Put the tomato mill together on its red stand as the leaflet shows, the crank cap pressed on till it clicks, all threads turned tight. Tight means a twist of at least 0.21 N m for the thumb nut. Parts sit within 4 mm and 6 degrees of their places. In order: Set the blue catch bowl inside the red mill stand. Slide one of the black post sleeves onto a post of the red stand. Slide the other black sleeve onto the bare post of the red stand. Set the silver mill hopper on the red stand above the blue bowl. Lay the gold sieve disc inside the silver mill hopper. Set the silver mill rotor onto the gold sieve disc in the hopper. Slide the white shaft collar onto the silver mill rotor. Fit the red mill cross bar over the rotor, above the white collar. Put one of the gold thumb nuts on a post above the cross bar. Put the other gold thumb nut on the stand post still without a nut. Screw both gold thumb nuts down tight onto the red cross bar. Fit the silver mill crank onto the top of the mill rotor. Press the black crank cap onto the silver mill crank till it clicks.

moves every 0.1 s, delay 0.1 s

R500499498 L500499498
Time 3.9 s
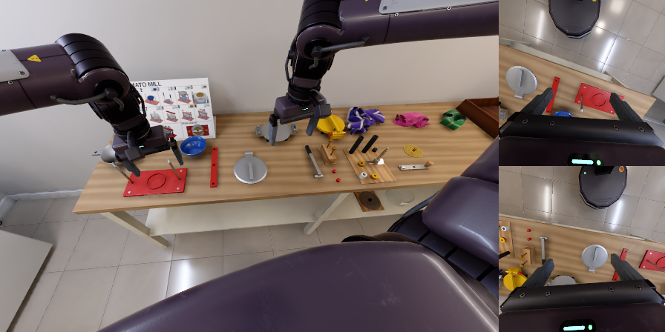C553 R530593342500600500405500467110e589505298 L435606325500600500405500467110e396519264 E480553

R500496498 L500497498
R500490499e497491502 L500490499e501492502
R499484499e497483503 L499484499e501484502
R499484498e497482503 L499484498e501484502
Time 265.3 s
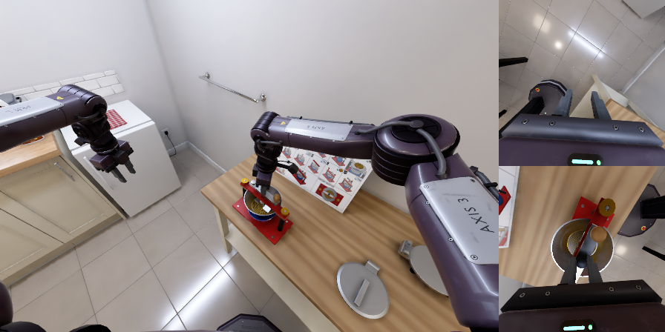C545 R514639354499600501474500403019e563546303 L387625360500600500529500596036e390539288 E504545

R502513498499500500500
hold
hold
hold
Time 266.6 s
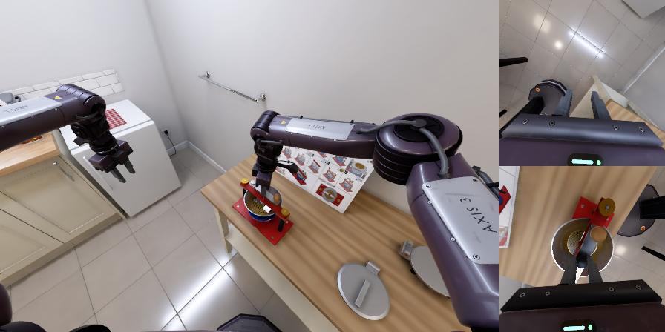C545 R514639353499600500474500403019e564546301 L387625359500600500529500596036e389538286 E504545

R501499498
hold
hold
hold
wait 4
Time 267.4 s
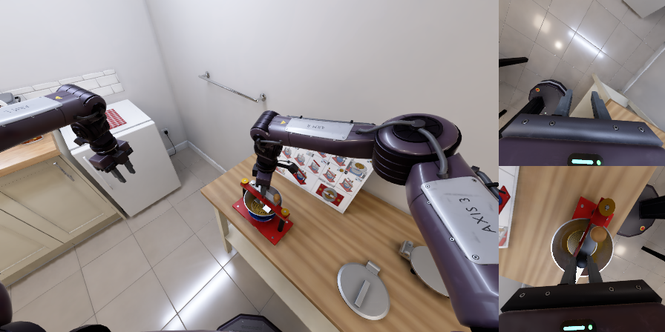C545 R514639353499600500474499403019e564546301 L387625359500600500529500596036e389538286 E504545

R501499498500500500531
hold
hold
hold
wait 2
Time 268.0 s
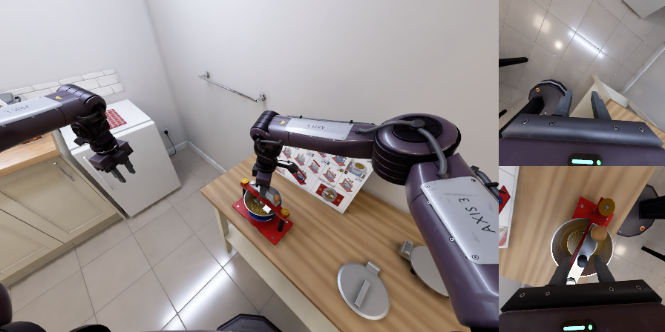C545 R514639353499600500474499403050e564546301 L387625359500600500529500596036e389538286 E504545

R501497498
R501489498
R501480498e497486498
R501472498e495479497
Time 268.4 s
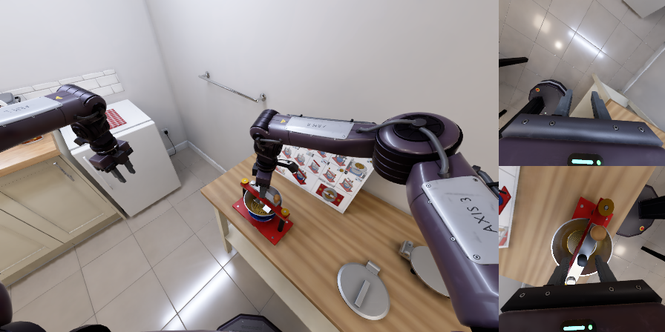C545 R514636353499600500474499404050e564542301 L387625359500600500529500596036e389538286 E504545

R501467498e493476496
R501467498e495475494
R501470498e494480495
R502477499e494486496
